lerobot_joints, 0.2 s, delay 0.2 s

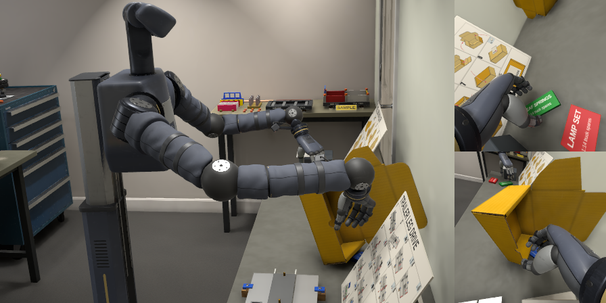R joints 66 41 -59 55 108 -82 -46, 598 -264 135, -32 18 -93, 50 87 0, 28, tips 15 25 125, 21 69 126, 4 68 126, -13 69 122, -27 72 109. L joints 28 49 -17 79 81 -74 -53, 548 380 59, 0 0 -100, -60 80 0, 64, tips 15 -7 124, 21 -86 125, 4 -86 126, -12 -87 122, -27 -89 109. Torso joints 713. Base. Camera 447 -1646 736, -9 96 -28, 100 8 -6
{"right_j1.pos": 65.5, "right_j2.pos": 41.0, "right_j3.pos": -59.1, "right_j4.pos": 55.3, "right_j5.pos": 108.1, "right_j6.pos": -82.1, "right_j7.pos": -46.4, "right_grip.pos": 29, "right_thumb_x.pos": 15.3, "right_thumb_y.pos": 25.1, "right_thumb_z.pos": 124.6, "right_index_x.pos": 21.3, "right_index_y.pos": 68.6, "right_index_z.pos": 125.5, "right_middle_x.pos": 3.9, "right_middle_y.pos": 68.1, "right_middle_z.pos": 125.7, "right_ring_x.pos": -13.0, "right_ring_y.pos": 69.4, "right_ring_z.pos": 121.5, "right_little_x.pos": -27.1, "right_little_y.pos": 71.7, "right_little_z.pos": 109.0, "left_j1.pos": 27.5, "left_j2.pos": 49.3, "left_j3.pos": -17.3, "left_j4.pos": 78.9, "left_j5.pos": 80.9, "left_j6.pos": -73.9, "left_j7.pos": -53.1, "left_grip.pos": 67, "left_thumb_x.pos": 15.1, "left_thumb_y.pos": -7.3, "left_thumb_z.pos": 124.5, "left_index_x.pos": 20.7, "left_index_y.pos": -86.4, "left_index_z.pos": 125.2, "left_middle_x.pos": 4.3, "left_middle_y.pos": -86.3, "left_middle_z.pos": 125.5, "left_ring_x.pos": -12.4, "left_ring_y.pos": -86.7, "left_ring_z.pos": 121.5, "left_little_x.pos": -27.2, "left_little_y.pos": -88.7, "left_little_z.pos": 109.3, "t1.pos": 713.4, "forward.pos": 0.0, "left.pos": 0.0, "turn_left.pos": 0.0}

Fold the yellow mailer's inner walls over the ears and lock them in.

{"right_j1.pos": 60.5, "right_j2.pos": 45.3, "right_j3.pos": -58.5, "right_j4.pos": 67.6, "right_j5.pos": 107.7, "right_j6.pos": -77.2, "right_j7.pos": -40.9, "right_grip.pos": 13, "right_thumb_x.pos": 15.4, "right_thumb_y.pos": 30.2, "right_thumb_z.pos": 124.4, "right_index_x.pos": 21.3, "right_index_y.pos": 63.7, "right_index_z.pos": 125.5, "right_middle_x.pos": 3.9, "right_middle_y.pos": 65.0, "right_middle_z.pos": 125.5, "right_ring_x.pos": -13.0, "right_ring_y.pos": 62.4, "right_ring_z.pos": 121.5, "right_little_x.pos": -27.1, "right_little_y.pos": 64.7, "right_little_z.pos": 109.0, "left_j1.pos": 27.6, "left_j2.pos": 49.3, "left_j3.pos": -17.3, "left_j4.pos": 78.8, "left_j5.pos": 80.9, "left_j6.pos": -73.9, "left_j7.pos": -53.1, "left_grip.pos": 67, "left_thumb_x.pos": 15.2, "left_thumb_y.pos": -7.4, "left_thumb_z.pos": 124.5, "left_index_x.pos": 20.7, "left_index_y.pos": -86.4, "left_index_z.pos": 125.2, "left_middle_x.pos": 4.3, "left_middle_y.pos": -86.1, "left_middle_z.pos": 125.5, "left_ring_x.pos": -12.4, "left_ring_y.pos": -86.9, "left_ring_z.pos": 121.5, "left_little_x.pos": -27.2, "left_little_y.pos": -88.7, "left_little_z.pos": 109.3, "t1.pos": 713.4, "forward.pos": 0.0, "left.pos": 0.0, "turn_left.pos": 0.0}
